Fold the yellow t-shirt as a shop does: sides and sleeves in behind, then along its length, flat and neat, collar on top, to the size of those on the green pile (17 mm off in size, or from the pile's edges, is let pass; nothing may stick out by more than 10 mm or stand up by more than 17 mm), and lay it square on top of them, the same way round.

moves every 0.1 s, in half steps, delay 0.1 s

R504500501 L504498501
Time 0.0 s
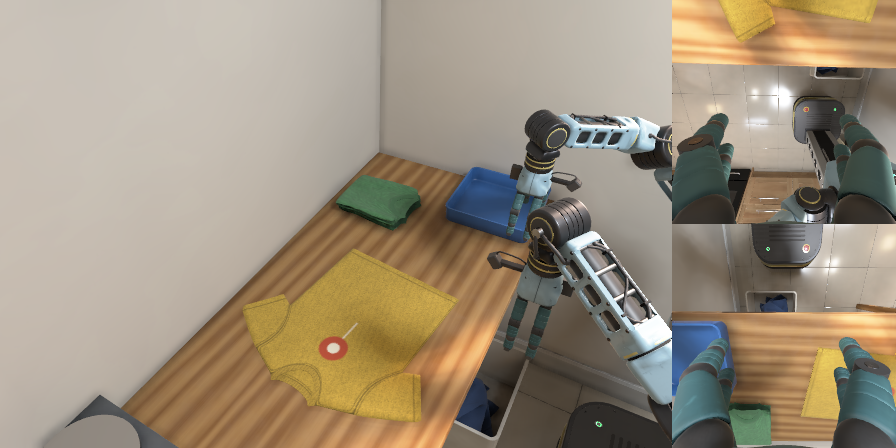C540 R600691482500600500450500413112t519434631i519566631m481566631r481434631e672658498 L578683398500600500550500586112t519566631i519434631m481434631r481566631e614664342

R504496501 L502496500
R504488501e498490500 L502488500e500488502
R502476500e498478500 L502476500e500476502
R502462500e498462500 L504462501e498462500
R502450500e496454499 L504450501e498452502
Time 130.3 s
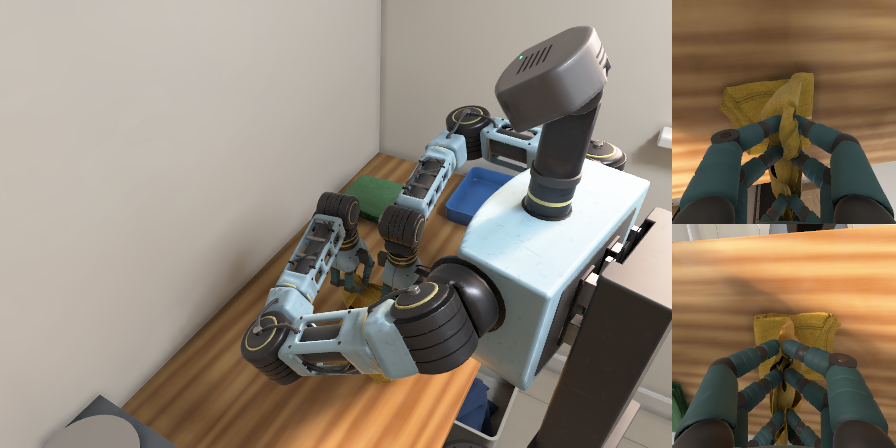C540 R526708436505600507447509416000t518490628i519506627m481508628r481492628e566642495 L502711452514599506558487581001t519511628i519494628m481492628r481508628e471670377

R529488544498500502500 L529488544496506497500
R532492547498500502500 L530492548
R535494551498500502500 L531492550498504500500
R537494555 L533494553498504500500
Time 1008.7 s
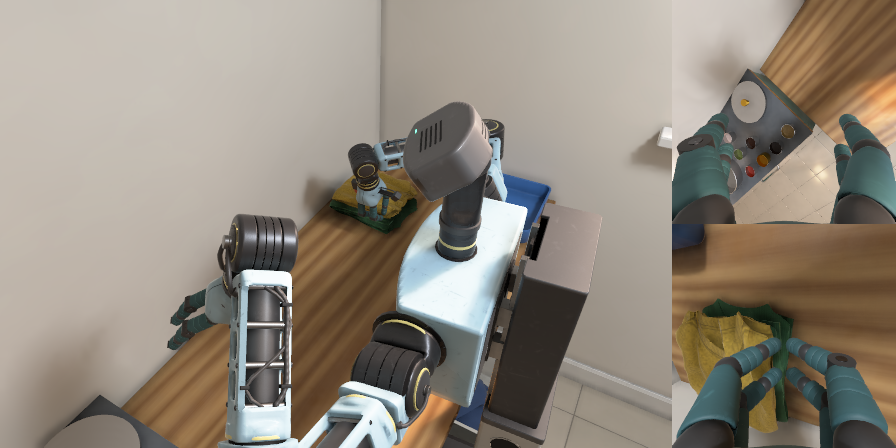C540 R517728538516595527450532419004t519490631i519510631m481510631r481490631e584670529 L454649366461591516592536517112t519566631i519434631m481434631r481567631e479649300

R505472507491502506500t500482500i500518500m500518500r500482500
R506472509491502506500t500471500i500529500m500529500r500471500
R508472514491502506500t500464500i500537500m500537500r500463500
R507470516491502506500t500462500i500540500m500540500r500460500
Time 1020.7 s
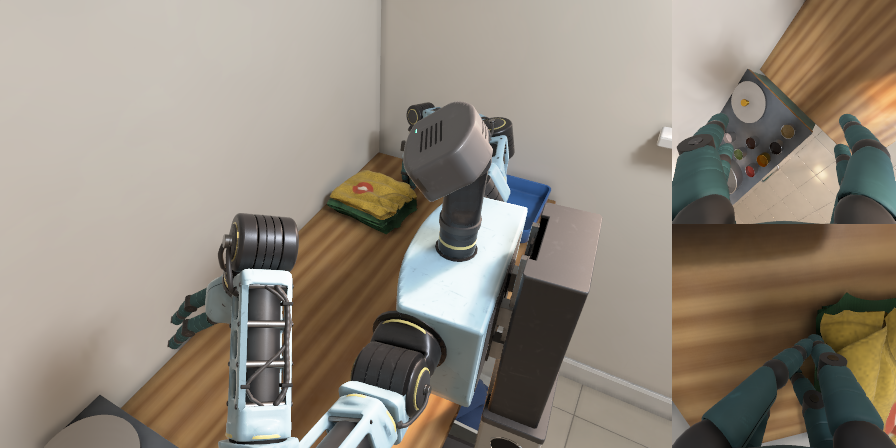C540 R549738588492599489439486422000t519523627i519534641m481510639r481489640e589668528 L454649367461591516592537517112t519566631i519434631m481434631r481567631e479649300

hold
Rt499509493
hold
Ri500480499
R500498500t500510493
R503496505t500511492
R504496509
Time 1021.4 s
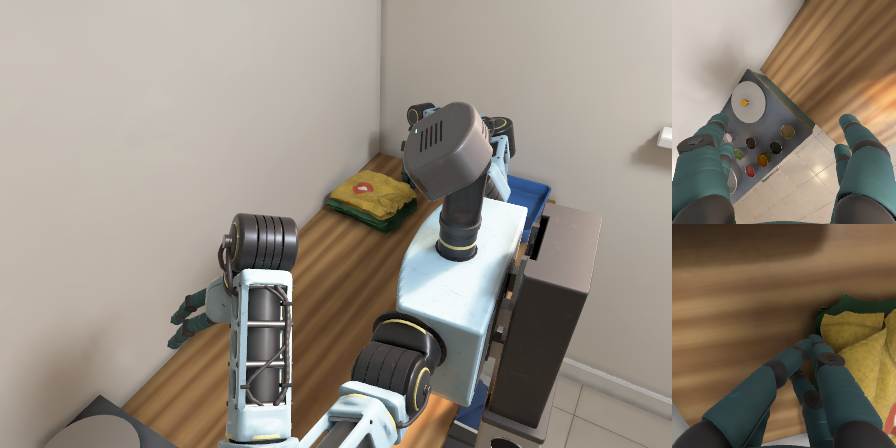C540 R549738587492599489439486422000t519522627i519534641m481510639r481489640e589668528 L454649367461591516592537517112t519566631i519434631m481434631r481567631e479649300

R506496511t500510493
R508494512
R508492512
R506490509t500508494
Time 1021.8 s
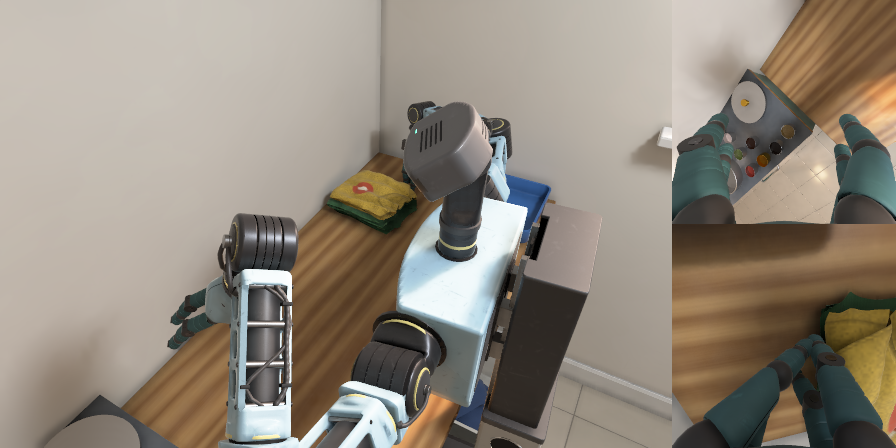C540 R550738589492599489439486422000t519523627i519534641m481510639r481489640e588669528 L454649367461591516592537517112t519566631i519434631m481434631r481567631e479649300

R505486507
R503478507t500508495i500481499
R503464505t500509494i500481498
R501452504
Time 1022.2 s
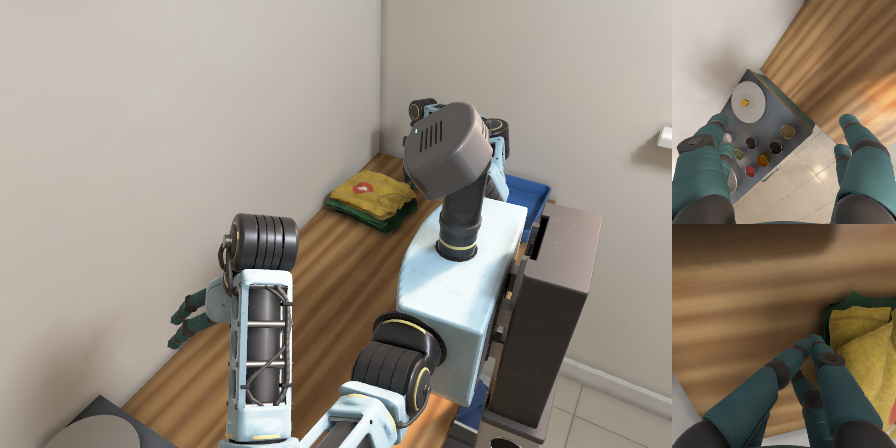C540 R551736591492599489439486422000t519522627i519534641m481510639r481489640e587669529 L454649367461591516592537517112t519566631i519434631m481434631r481567631e479649300

R502442502t500507494i500481499
R500438500
R500442498502500498500t500505494
R495446493505498497500t500507492i500482500
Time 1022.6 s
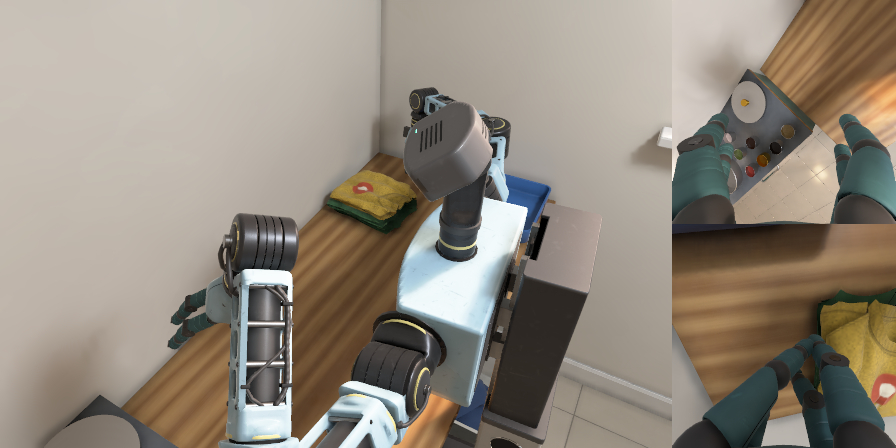C540 R551727592492599489439486422000t519523627i519534641m481510639r481489640e587668529 L454649367461591516592537517112t519566631i519434631m481434631r481567631e479649300

R488452486507498497500t500509491
R480454478509496497500t500509492i500484499
R475456469511496498500i500485499
R469458460509496496500i500486499
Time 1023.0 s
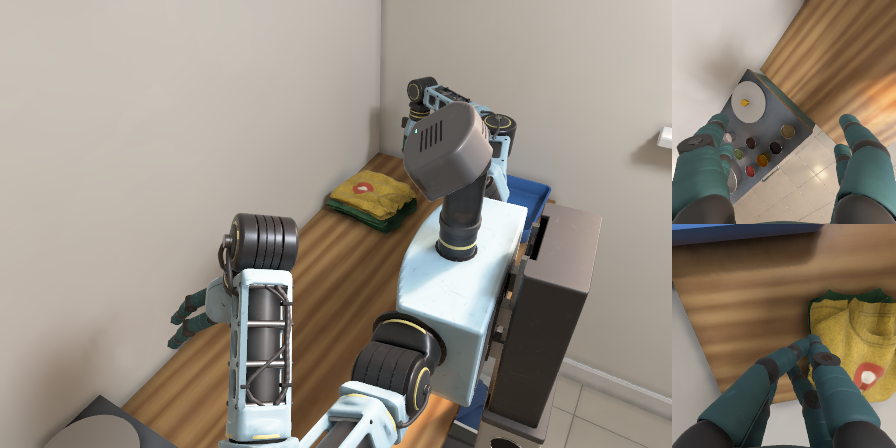C540 R549719591493599492440490421000t519520627i519532641m481510639r481489640e590666528 L454649367461591516592537517112t519566631i519434631m481434631r481567631e479649300

R466460453509498496500t500509492i500487498
R462464450509498497500
R460468450506498499500t500508493
R462470450506496499500i500485498
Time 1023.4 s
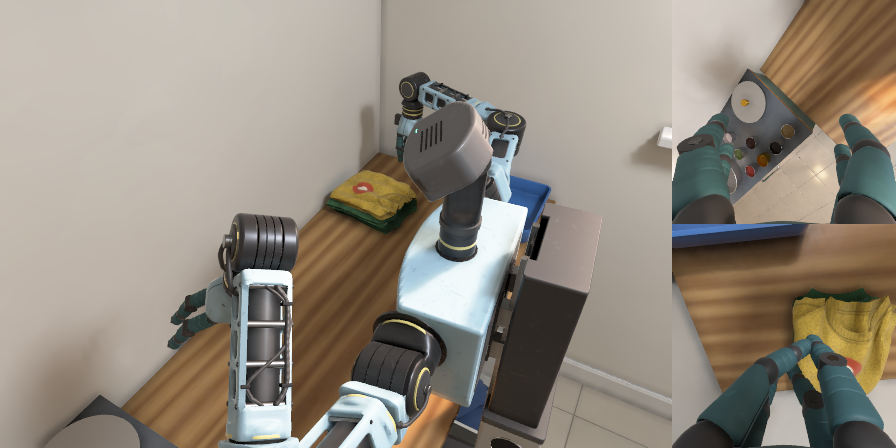C540 R543712584496600498441496419000t519521625i519532641m481510639r481489640e594663526 L454649367461591516592537517112t519566631i519434631m481434631r481567631e479649300

R464474453504496499500i500484497
R471480460504498499500t500507494i500487498
R482488474t500506494i500488499
hold
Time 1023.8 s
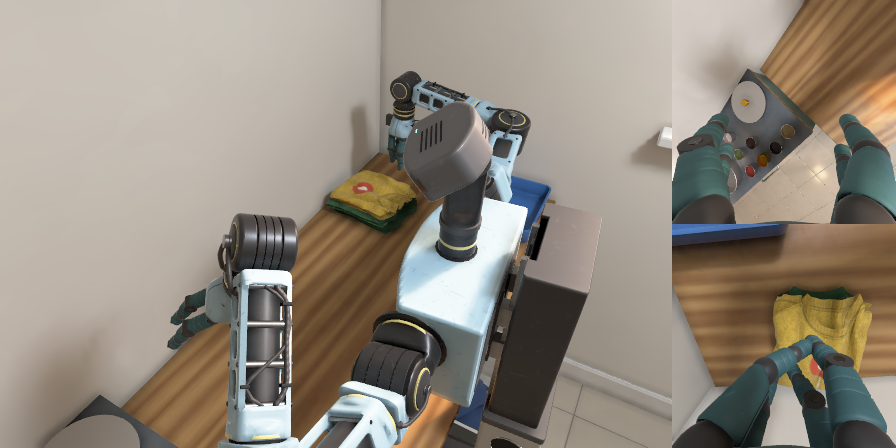C540 R537708576497600502443500418000t519522625i519531640m481510639r481489640e595662525 L454649366461591516592537517112t519566631i519434631m481434631r481567631e479649300

R499496496500500500500i500488500
Rt500506494
R502498498t500506494i500489499
R501500496i500489499
R492500488t500505496
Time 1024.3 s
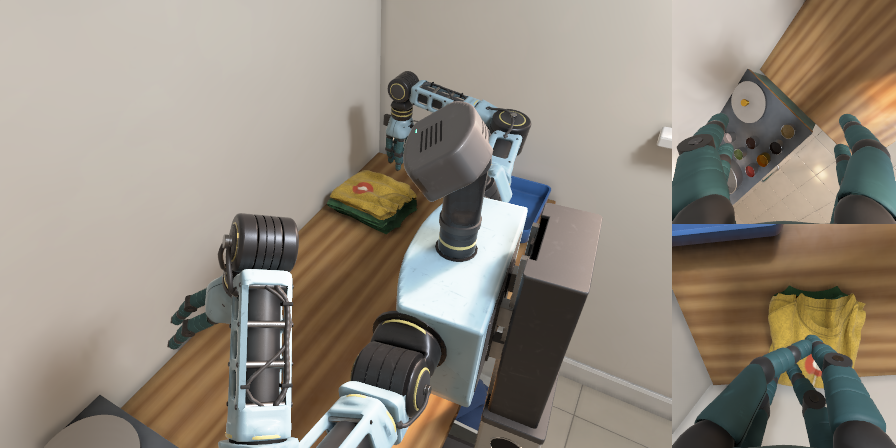C540 R536707575497600502443500418000t519521624i519530640m481510639r481489640e595662525 L454649366461591516592537517112t519566631i519434631m481434631r481567631e479649300

R482500478500500498500t500508494
R470502466
R461502458503500496500
R454504453503500496500i500489499
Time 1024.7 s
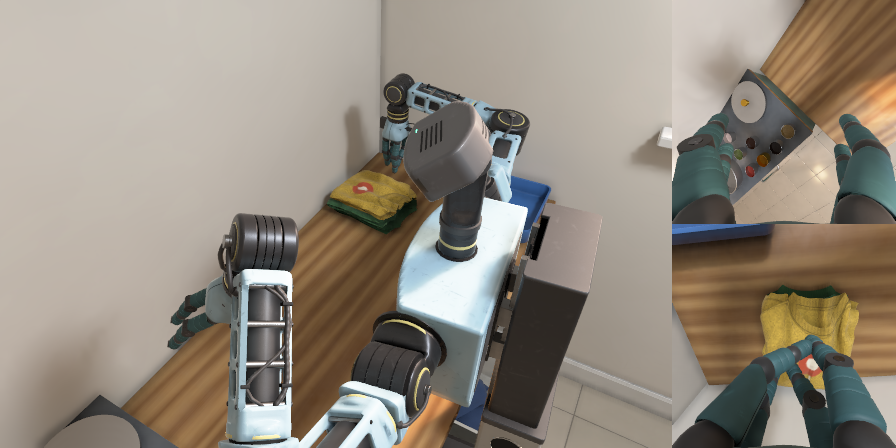C540 R532707571498600503443501418000t519521624i519531640m481510639r481489640e595662525 L454649367461591516592537517112t519566631i519434631m481434631r481567631e479649300

R448506450503500496500
R445510447503500496500
R441512447503500494500t500507495i500489498
R439514446503500494500
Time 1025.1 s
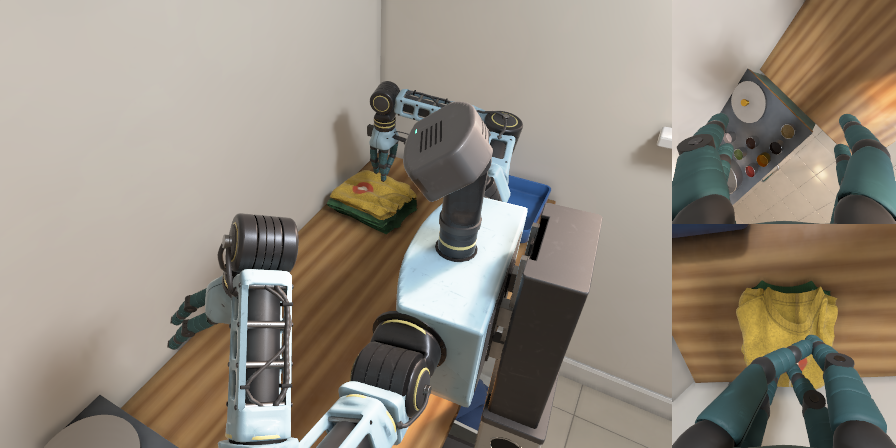C540 R523709563501600505443504418000t519521624i519531640m481510639r481489640e591664527 L454649366461591516592537517112t519566631i519434631m481434631r481567631e479649300

R436516448503500494500t500507494i500489499
R436516450503500494500e448518517
R435518454503500494500e445520514
R433520455503500494500e437518513
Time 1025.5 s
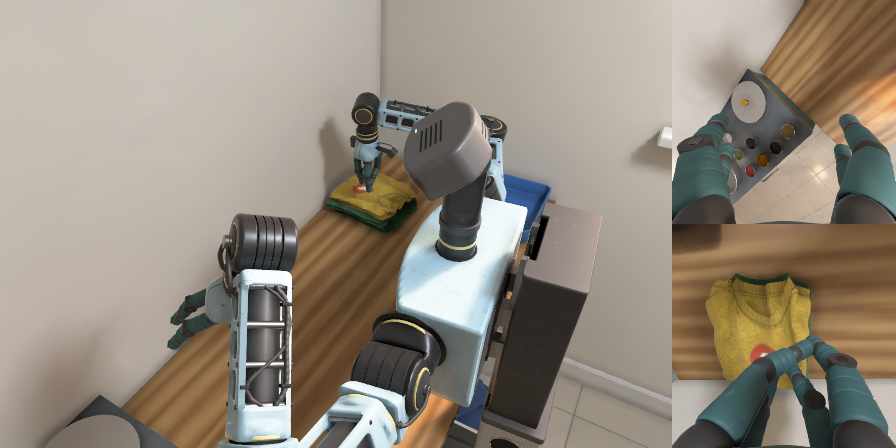C540 R512712555505600507443508418000t519522623i519532639m481510639r481489640e584668530 L454649366461591516591537517112t519566631i519434631m481434631r481567631e479649300

R429524457503500494500
R428526458503500494500
R431530463505502495500
R442532473505502495500i500488499
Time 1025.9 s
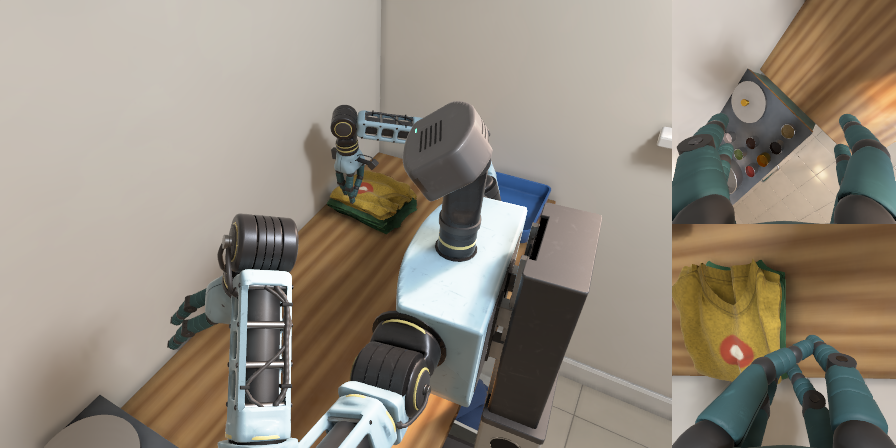C540 R500716548509599508443512419000t519522624i519531639m481510639r481489640e572671532 L454649366461591516592537517112t519566631i519434631m481434631r481567631e479649300

R454532484505502495500
R467532494t500506495
R478534500
R485534503
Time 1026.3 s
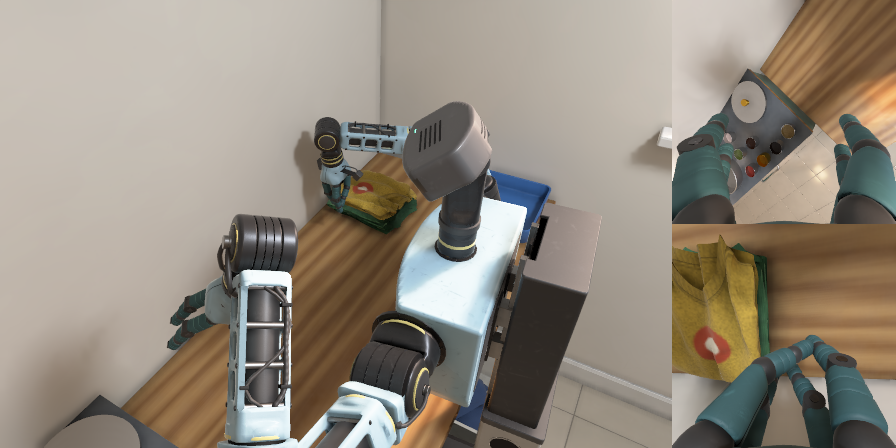C540 R492722545512599510442515420000t519522624i519531639m481510639r481489640e562675531 L453649366461591516592537517112t519566631i519434631m481434631r481567631e479649300

R491534504500500500500
R493530503i500488498
R495526503
R498516502i500488499
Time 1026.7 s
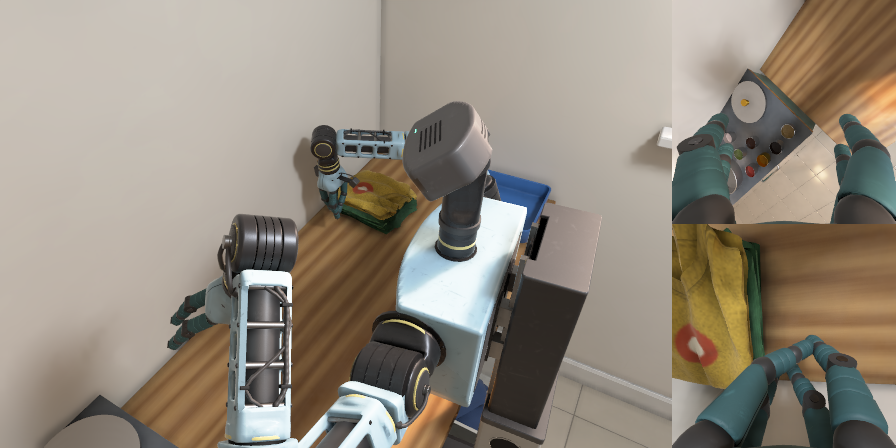C540 R490728546512599510442516420000t519522624i519531639m481510639r481489640e560677531 L454649366461591516592537517112t519566631i519434631m481434631r481567631e479649300

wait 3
Rt500506494i500488500
hold
R502502498
R505504497
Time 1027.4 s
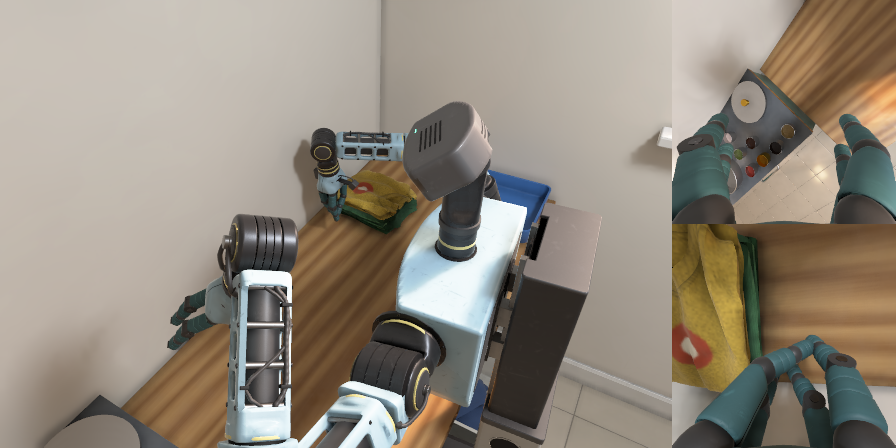C540 R490729546512599510443516420000t519522623i519531639m481510639r481489640e559677531 L454649366461591516592536517112t519566631i519434631m481434631r481567631e479649300

R507508495i500489499
R509510496t500507495
R509512496
R509512496
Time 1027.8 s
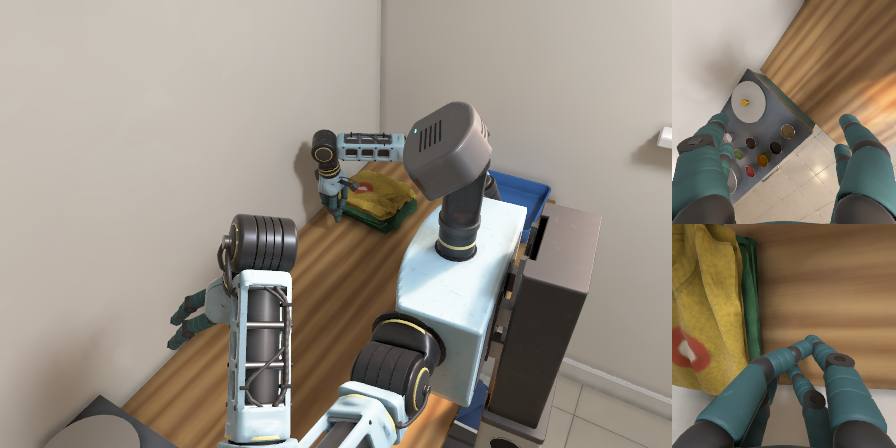C540 R491730546512599511443516420000t519521624i519531640m481510639r481489640e560678531 L454649366461591516592536517112t519566631i519434631m481434631r481567631e479649300

R509510496
R509510496
R509510496
R509512496i500489498
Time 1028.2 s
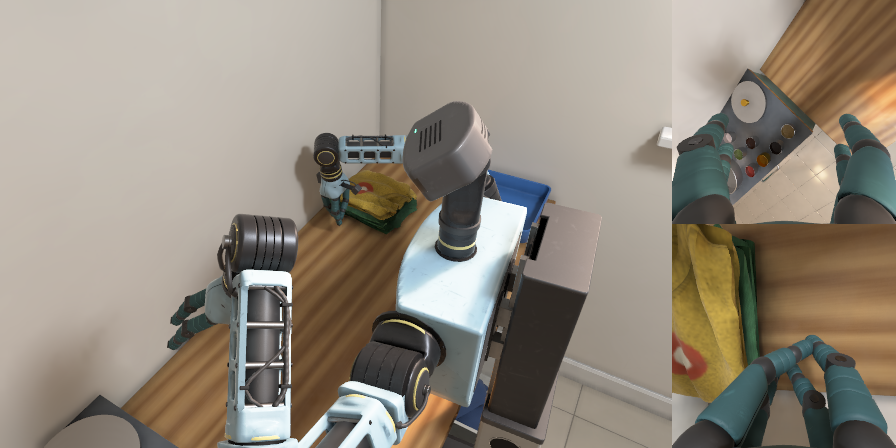C540 R492732545512599511442516420000t519522624i519531639m481510639r481489640e561678531 L454649366461591516592536517112t519566631i519434631m481434631r481567631e479649300

R509512496
R511512496
R511510498i500488499
R511510498i500488500
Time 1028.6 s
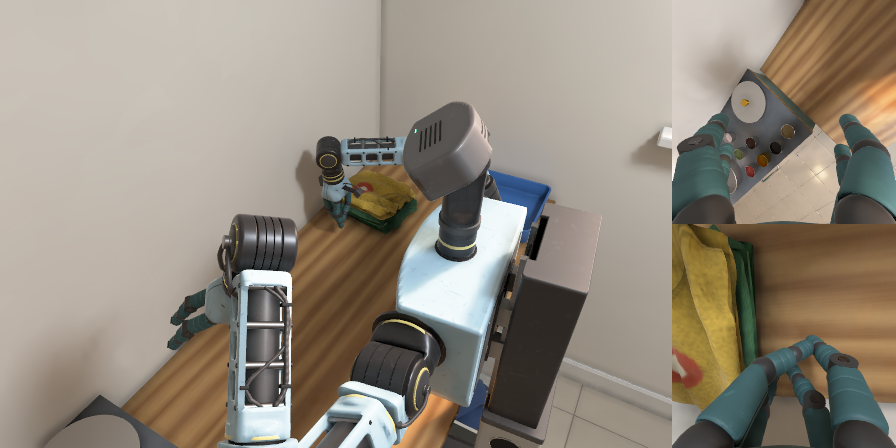C540 R493735544512599511443516420000t519522623i519531639m481510639r481489640e563678531 L454649366461591516592536517112t519566631i519434631m481434631r481567631e479649300

R509510497
R509512497t500506494i500488500
R509512497
R511512498
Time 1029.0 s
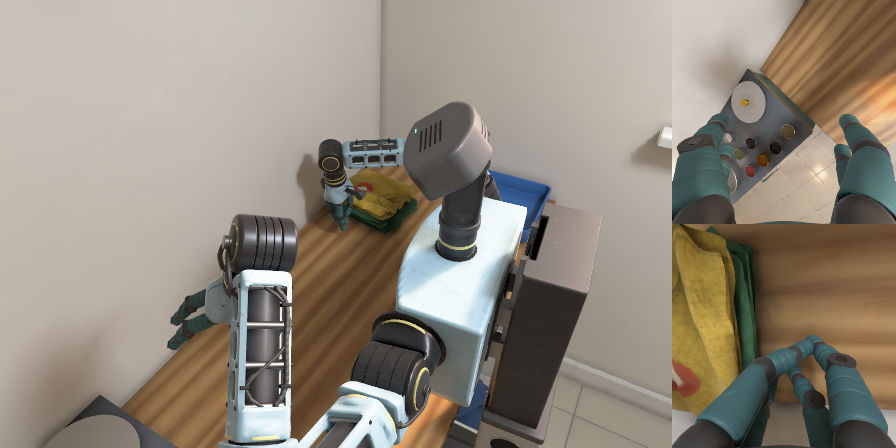C540 R494737544512599511443516420000t519522623i519532639m481510639r481489640e564679531 L454649366461591516592536517112t519566631i519434631m481434631r481567631e479649300

R510510500t500506495
R510510500
R510510500
R510508502i500489499
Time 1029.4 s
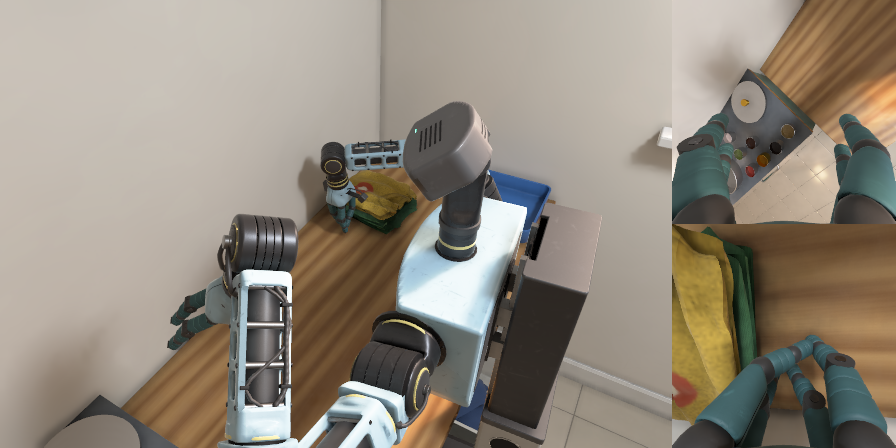C540 R496739544512599511442516420000t519522624i519531640m481510639r481489640e565679531 L454649366461591516592536517112t519566631i519434631m481434631r481567631e479649300

R512506502
R513504504
R513502504
R513500504i500489498
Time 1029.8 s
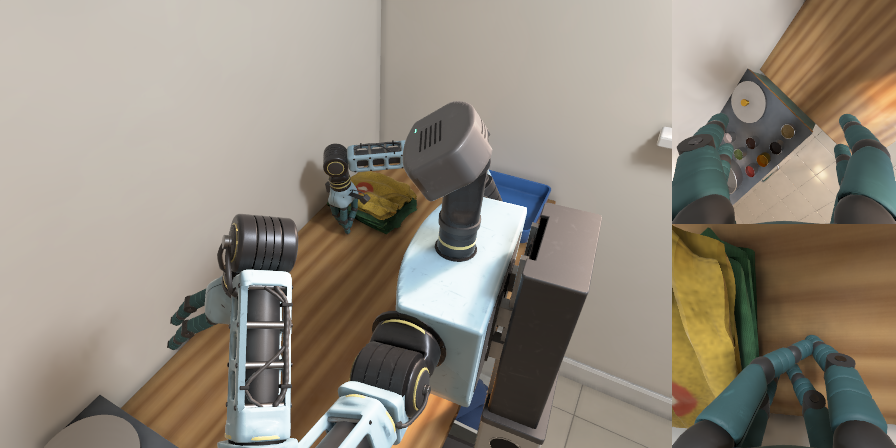C540 R498740545512599511442516420000t519521624i519531639m481510639r481489640e567679531 L454649366461591516592536517112t519566631i519434631m481434631r481567631e479649300

R513500506t500507495r500498500
R513500506r500498500
R511500506i500489499
R511500504r500498500
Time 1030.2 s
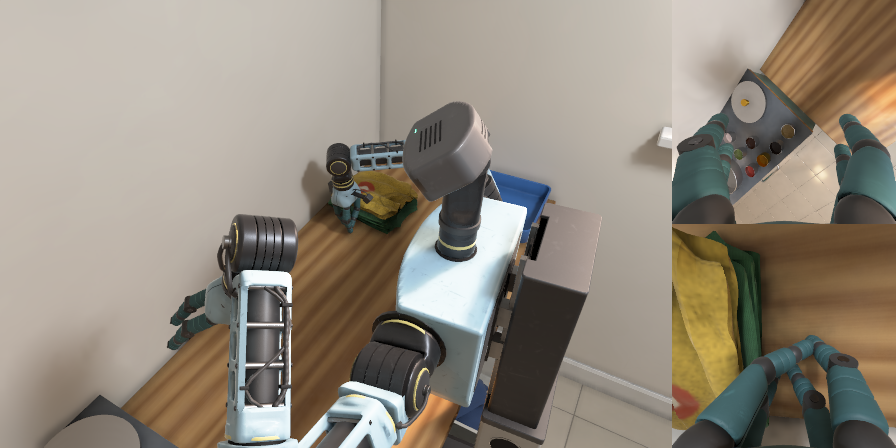C540 R500740546512599511443516420000t519522623i519531639m481510639r481491639e569678531 L454649366461591516592536517112t519566631i519434631m481434631r481567631e479649300

R511500504i500488500
R511500504i500488500r500499500
R511500504t500506494
R511500504r500498501
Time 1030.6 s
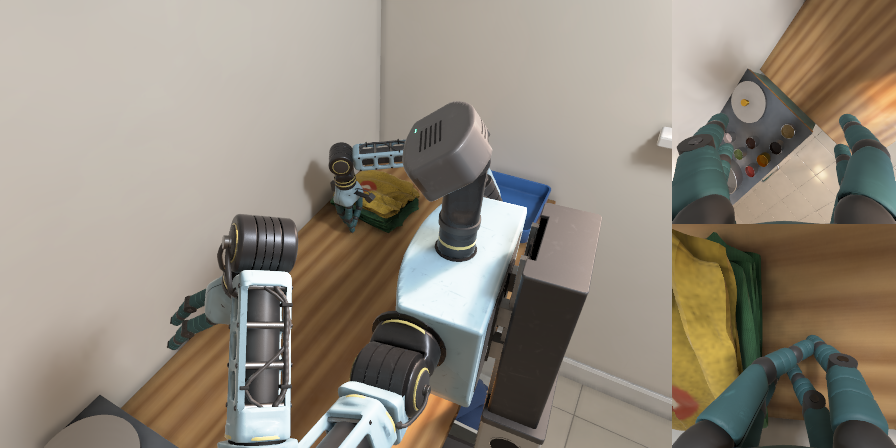C540 R501740547512599511443516420000t519522624i519532639m481510639r481490639e570678531 L454649366461591516592536517112t519566631i519434631m481434631r481567631e479649300

R509498504t500506495
R508498503r500499501
R508498503r500499500
Rr500501500
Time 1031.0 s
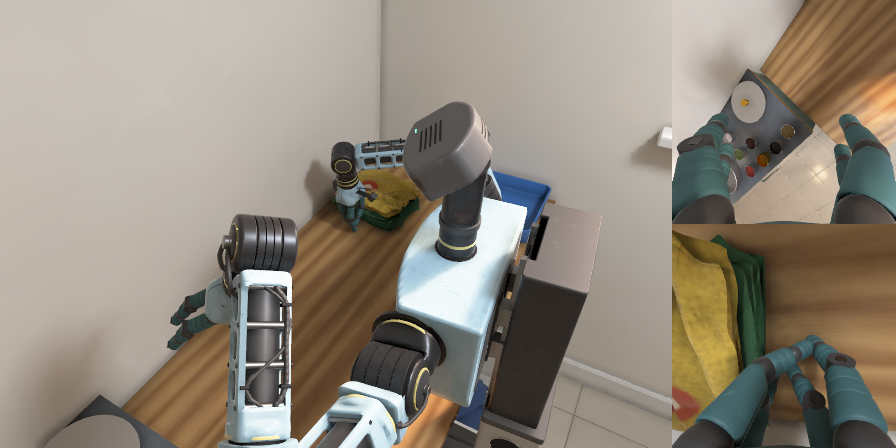C540 R503740547512599511443516420000t519522624i519531639m481510639r481490640e571677531 L454649366461591516592536517112t519566631i519434631m481434631r481567631e479649300

Ri500488499r500502499
hold
R502500498r500498500
hold
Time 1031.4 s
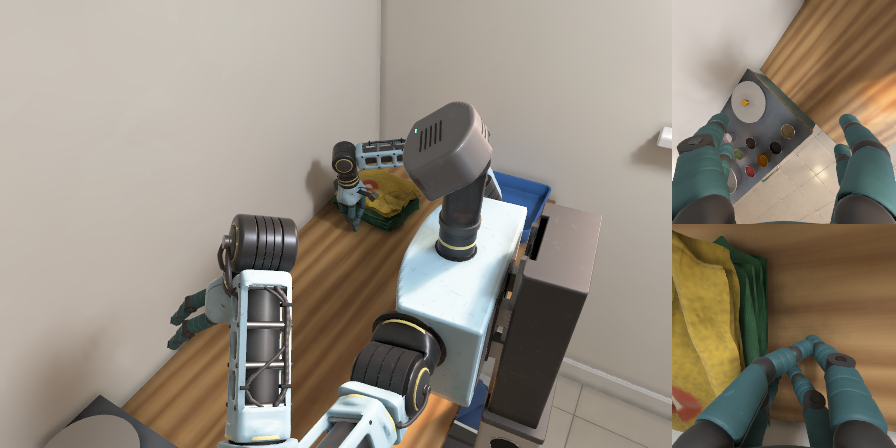C540 R503740548512599511443516420000t519522624i519531639m481510639r481492639e572677531 L454649366461591516592537517112t519566631i519434631m481434631r481567631e479649300

Ri500488498
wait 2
R504500501i500489499r500497501
hold
R504500501i500488500r500496501
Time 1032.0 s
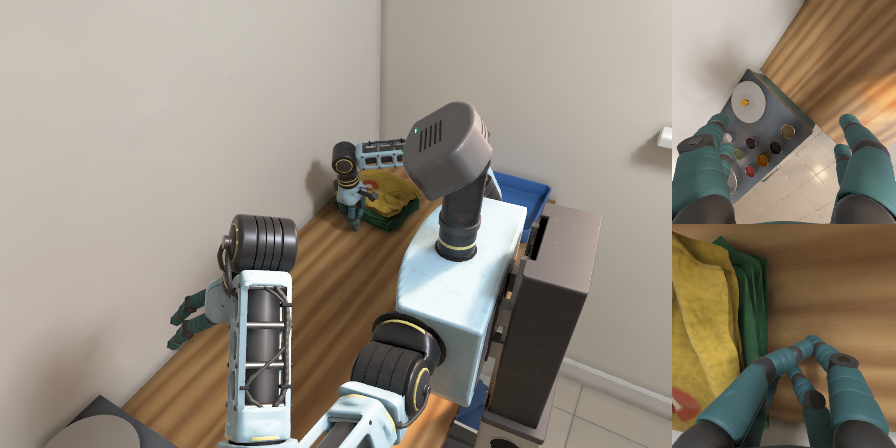C540 R503740548512599511443516420000t519522623i519531639m481510639r481491639e572677531 L454649366461591516592536517112t519566631i519434631m481434631r481567631e479649300

Rt500506494i500488500r500496501
Rr500496501
Ri500488500r500495501
hold
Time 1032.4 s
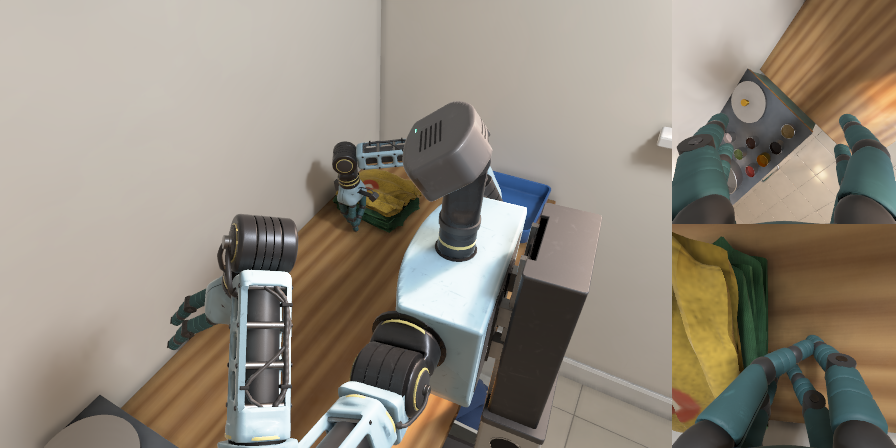C540 R503741548512599511443516420000t519522623i519531639m481510639r481488640e572677531 L454649366461591516592536517112t519566631i519434631m481434631r481567631e479649300

hold
R500500498i500488499
R497498493t499507495
R496498489
R494496487r500500499
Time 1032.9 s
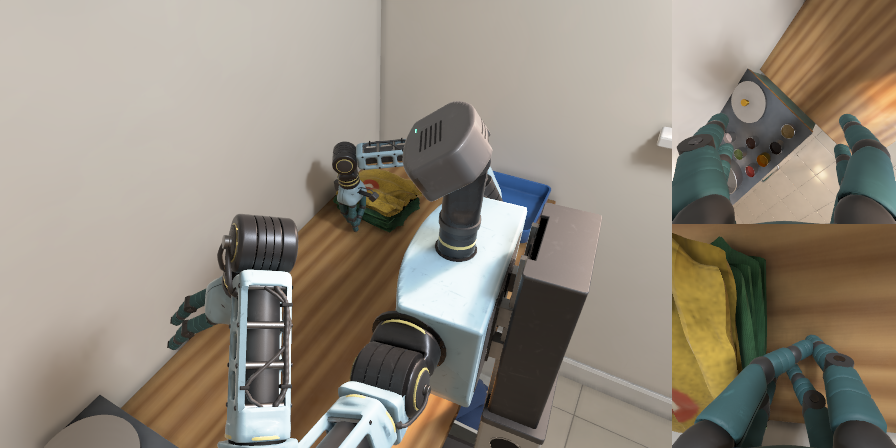C540 R503741548512599511443516420000t519522623i519531640m481510639r481486640e572677531 L454649366461591516592537517112t519566631i519434631m481434631r481567631e479649300

R495494485t500507495r500502500
R494492487i500488498r500504499
R496492489
R496490491
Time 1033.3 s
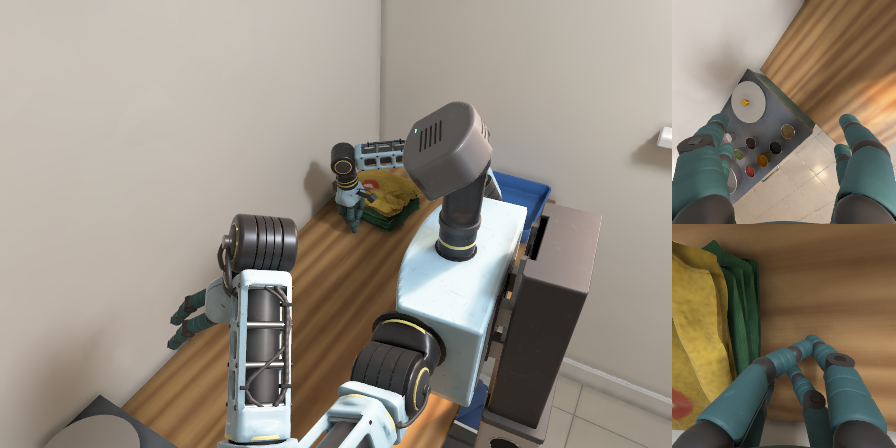C540 R502740545512599511442516420000t519522624i519531640m481510639r481487640e571677531 L454649366461591516592537517112t519566631i519434631m481434631r481567631e479649300

R499482492i500488499
R501470494t500506495
R505458495t500506494
R505446495i500488500
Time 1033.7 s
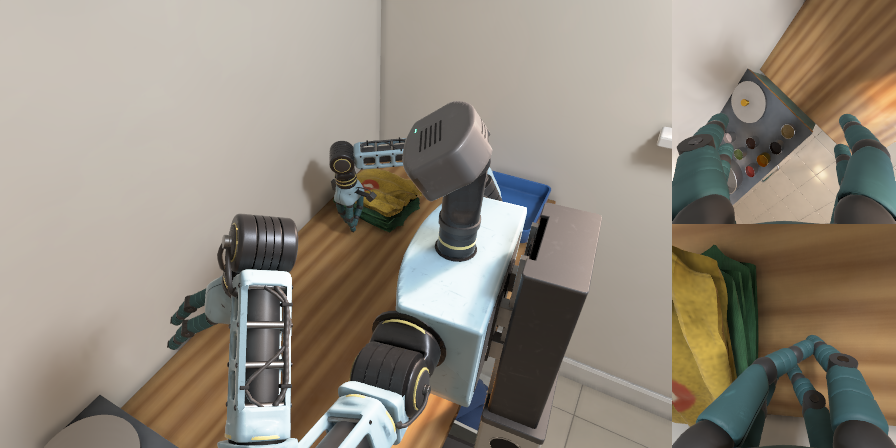C540 R502737544512599511443516420000t519523624i519532639m481510639r481490639e571677531 L454649366461591516592536517112t519566631i519434631m481434631r481567631e479649300

R507440493
R509438494
R511440494t500506495i500488499
R513446494500498502500
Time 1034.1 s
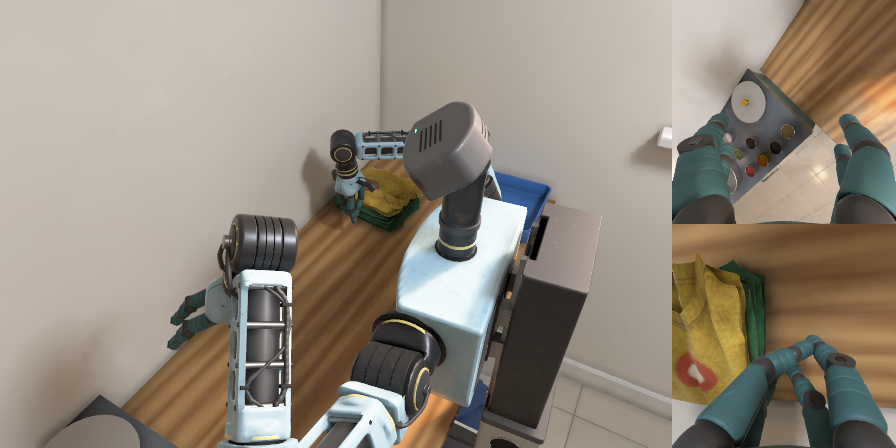C540 R502728543512599511442516420000t519522623i519532640m481510639r481490639e572674531 L454649366461591516592537517112t519566631i519434631m481434631r481567631e479649300

R516454499497498504500
R522458504497498506500
R530460512497498506500
R537462519497498506500t500506495
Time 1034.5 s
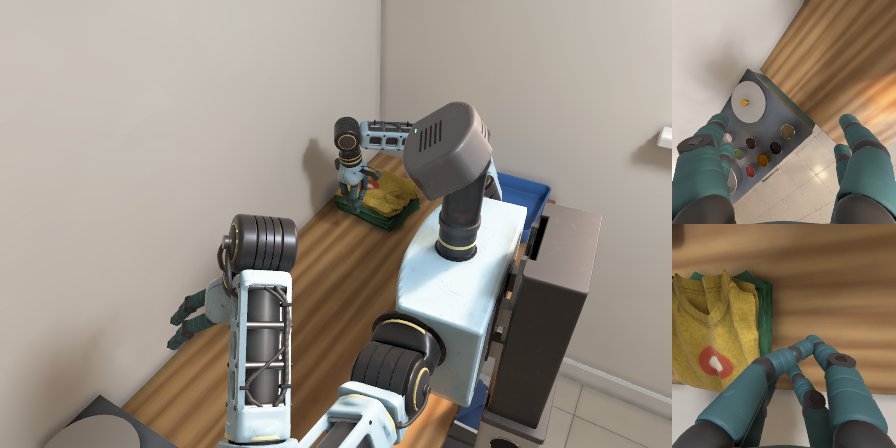C540 R505719543510599510443514419000t519522623i519531639m481510639r481490639e575672531 L454649366461591516592536517112t519566631i519434631m481434631r481567631e479649300

R542466524497498506500i500488498
R548470527497498506500
R551472532497500506500t500506496
R553472534497500506500
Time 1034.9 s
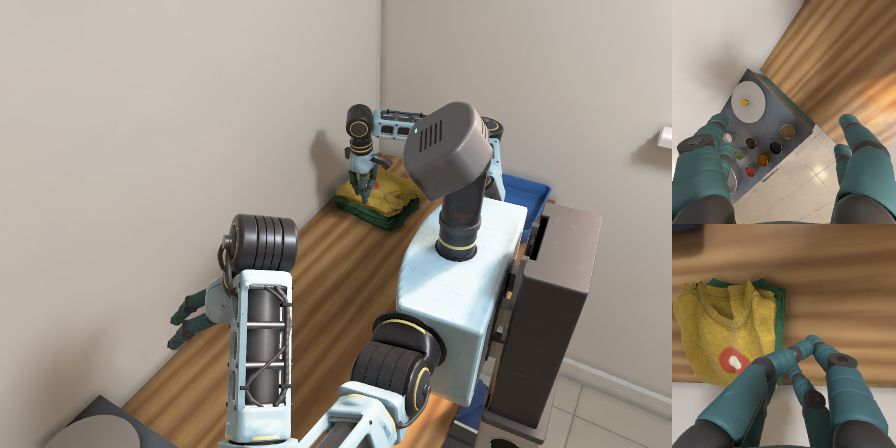C540 R511714547506599508444510418000t519522623i519531639m481510639r481490639e583668530 L454649366461591516592536517112t519566631i519434631m481434631r481567631e479649300

R554476536497498504500t500506495i500488499
R553478534497498504500i500488500
R551482534497498504500
R547484531i500488500
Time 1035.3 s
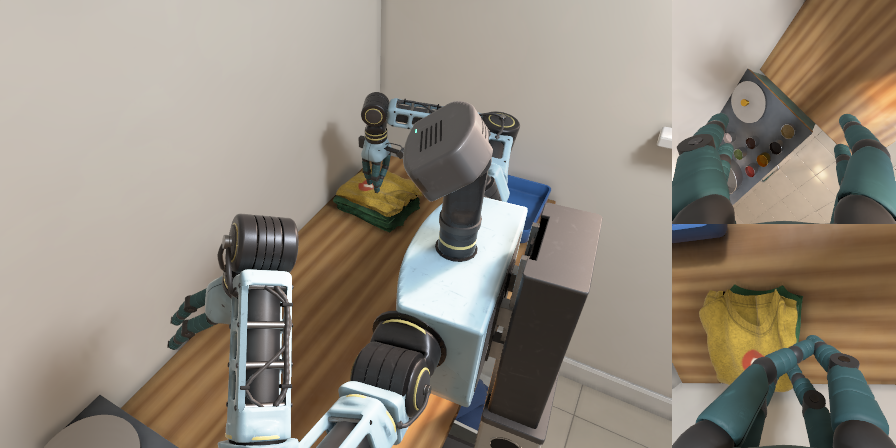C540 R520709553503600506444507417000t519523623i519532639m481510639r481490639e591664527 L454649366461591516592536517112t519566631i519434631m481434631r481567631e479649300

R536488523499500504500
R522492512500500502500
hold
Ri500488499
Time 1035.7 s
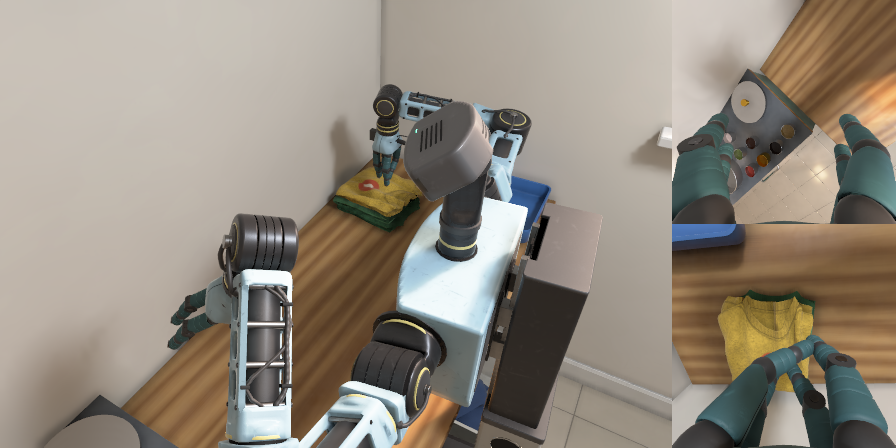C540 R526707557501600505444505417000t519522623i519532639m481510639r481490639e596661525 L454649366461591516592537517112t519566631i519434631m481434631r481567631e479649300

hold
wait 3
R500498498
Rt500506495i500488498
hold
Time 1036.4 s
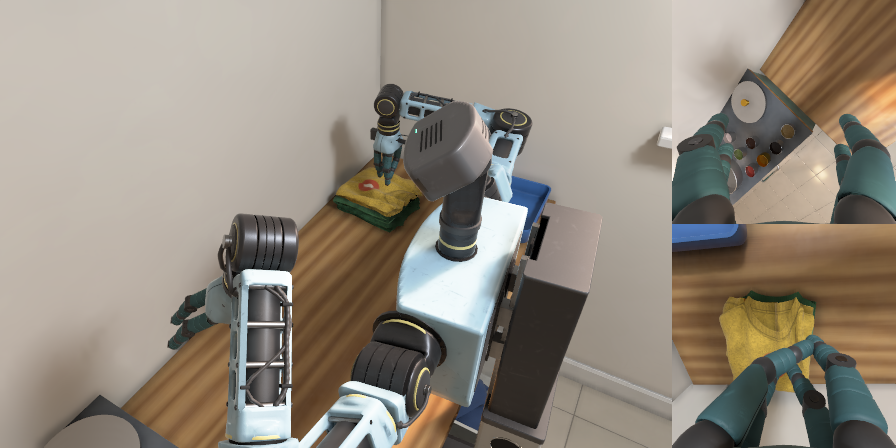C540 R527707557501600505444505417000t519522623i519531639m481510639r481490639e596661525 L454649366461591516592537517112t519566631i519434631m481434631r481567631e479649300

hold
Rt500503498i500492500m500502501r500498501
Rt500486509i500509501m500519502r500481502
Rt500456518i500537493m500549496r500451496
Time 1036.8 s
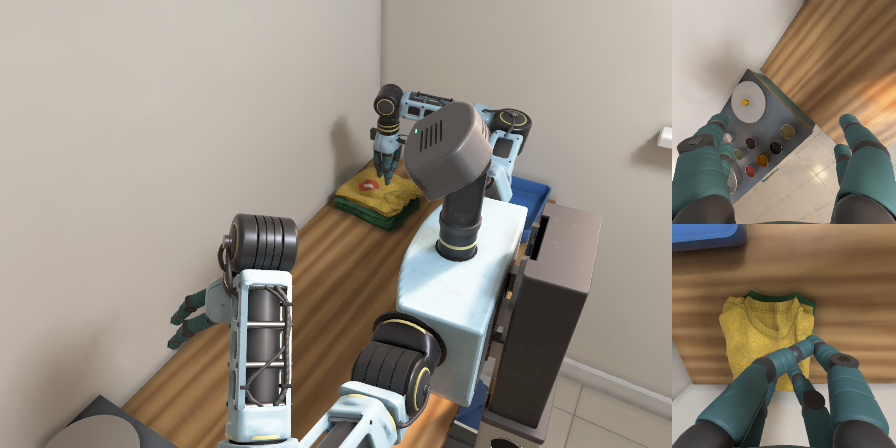C540 R527707557501600505444505417000t519522624i519532639m481512640r481488640e596661525 L454649366461591516592537517112t519566631i519434631m481434631r481567631e479649300

Rt499425512i500554481m500569482r500431482
Rt499409491i500555473m500563476r500437476
Rt500421470i500534479m500546474r500455474
Rt500451472i500516488r500476482
